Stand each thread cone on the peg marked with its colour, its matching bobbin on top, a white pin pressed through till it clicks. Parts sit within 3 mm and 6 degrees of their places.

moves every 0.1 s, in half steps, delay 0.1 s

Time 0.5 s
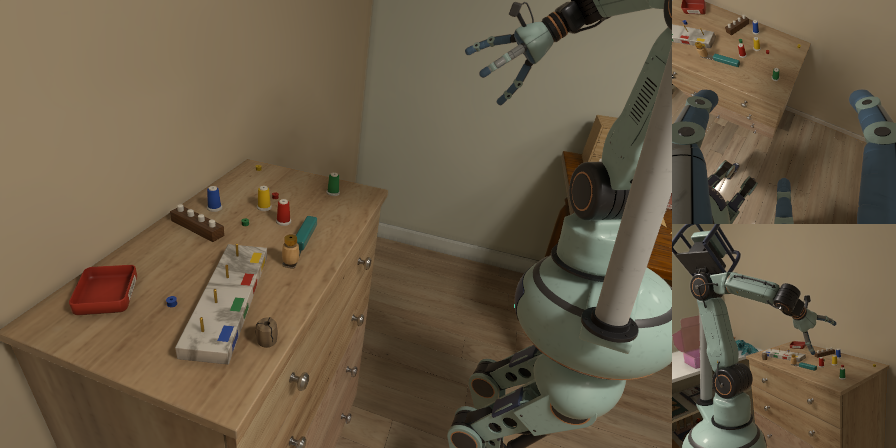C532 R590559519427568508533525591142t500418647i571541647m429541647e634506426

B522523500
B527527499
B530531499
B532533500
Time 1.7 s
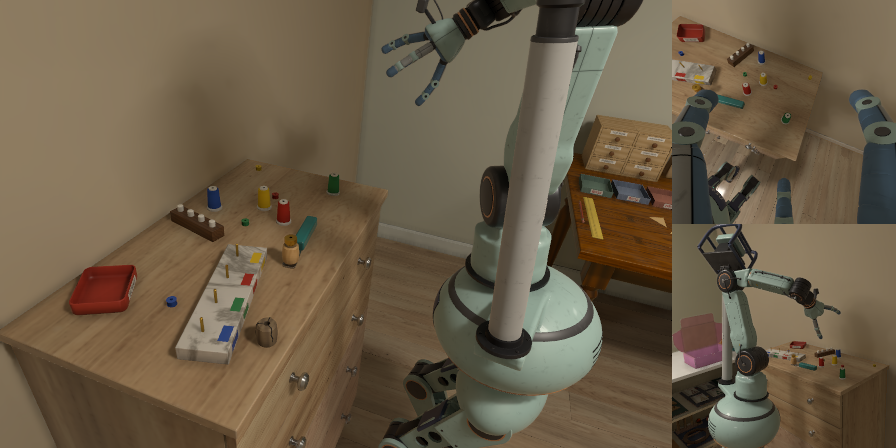C532 R537559506427568509534525591142t500418647i571541647m429541647e583506414

B509510500
B504504500
hold
hold
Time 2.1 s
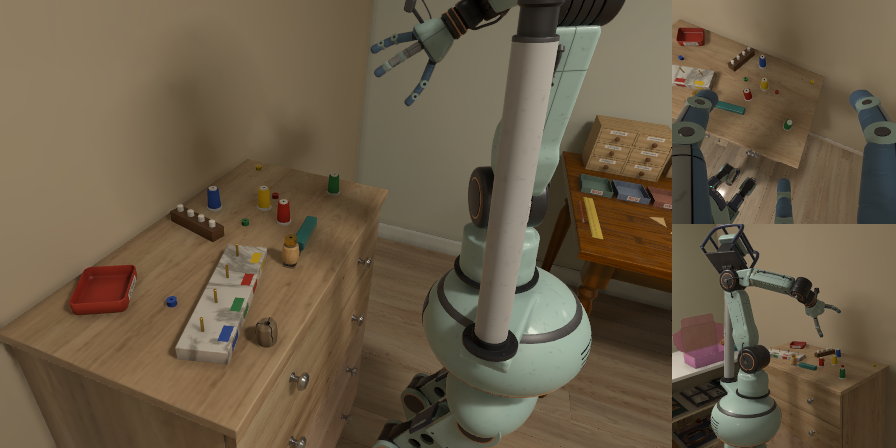C532 R532559505427568509534525591142t500418647i571541647m429541647e577506413

hold
hold
hold
hold
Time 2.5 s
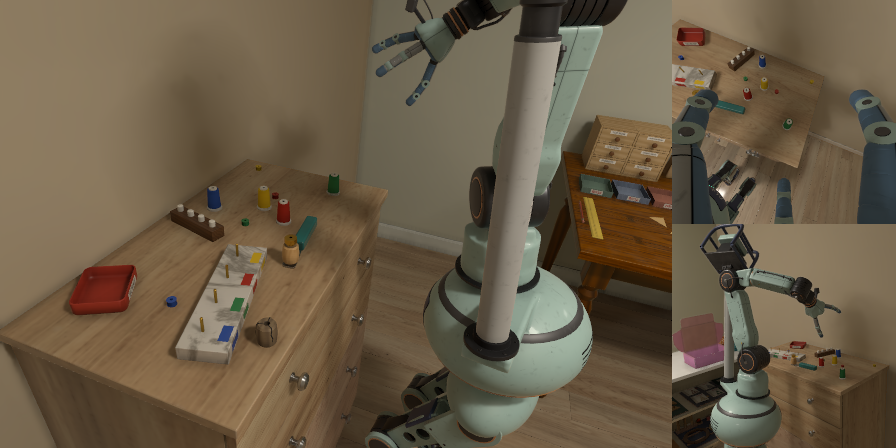C532 R533559505427568509534525591142t500418647i571541647m429541647e577506413

hold
R480512498503494495500t500512500i490494500m510494500
R457524494508488488500
R436536490515484483500t500511500i491495500m509495500
R422546488519480482500t500507499i491495499m509495499
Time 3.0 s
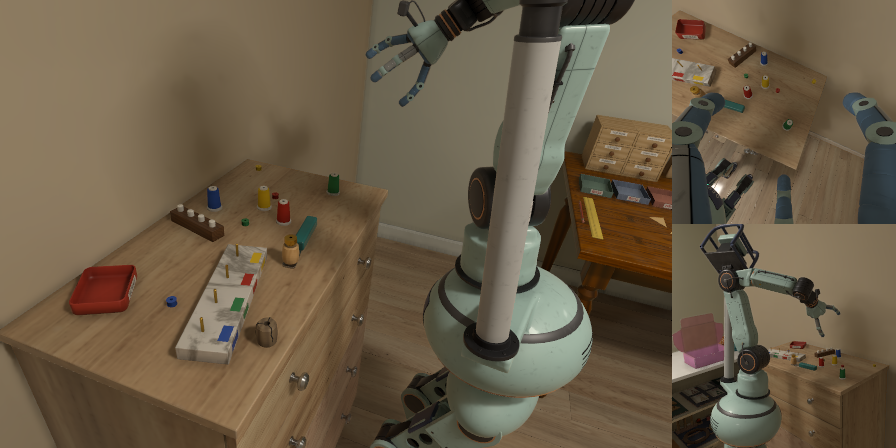C532 R528561505430571507530521593129t500428647i563536647m437536647e581506414

R416550488520478484500t500506500i491495500m509495500
R413552487520478484500t500505500i491495500m509495500
R410552487522478485500t500506500i490494500m510494500
R409552486521476488500t500507500i490494500m510494500
